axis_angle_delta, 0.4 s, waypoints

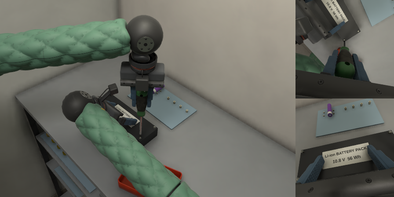R 828 -82 56, 61 -44 -65, -59 -81 0, 100. L 744 -160 200, 1 1 -100, 12 -99 0, 31. Base. Camera 208 -237 698, 74 8 -67, 14 -99 4

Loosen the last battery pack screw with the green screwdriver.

right position: 0.0 -0.1 -0.7; rotation: 0.37 0.92 0.11 0.8
left position: -0.1 -0.3 -0.1; rotation: 0.00 0.01 -1.00 55.0; gripper: 0.0
base: 0.0 0.0 0.0
